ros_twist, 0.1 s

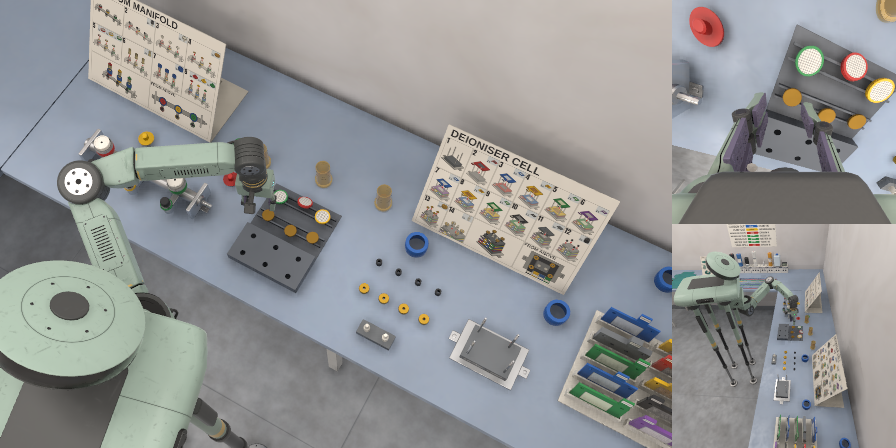R 644 -103 80, 0 1 -100, 12 -99 -1, 44. Base. Camera -63 -516 1771, 38 12 -92, 25 -97 -2

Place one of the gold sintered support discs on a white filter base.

twist: {linear: {x: -0.002, y: -0.031, z: -0.074}, angular: {x: 0.00, y: 0.00, z: 0.00}}
gripper: {position: 0.044}
cmd_vel: {linear: {x: 0.000, y: 0.000}, angular: {z: 0.00}}
